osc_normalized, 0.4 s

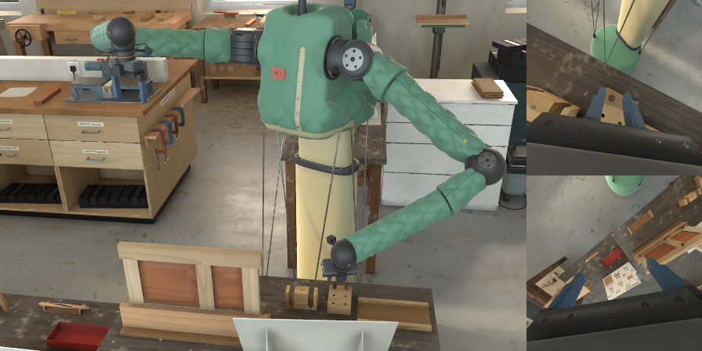R 640 -296 676, 0 0 -100, 0 100 0, 110. L 424 346 79, -43 -37 -82, -64 77 0, 30. Base. Camera 1814 1067 1231, -73 -53 -44, -57 82 -4

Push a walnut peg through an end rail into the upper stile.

[0.000, 0.000, 0.000, 0.000, 0.000, 0.000, -1.00, 0.011, -0.001, -0.165, 0.000, 0.000, 0.000, 0.58, 0.000, 0.000, 0.000]
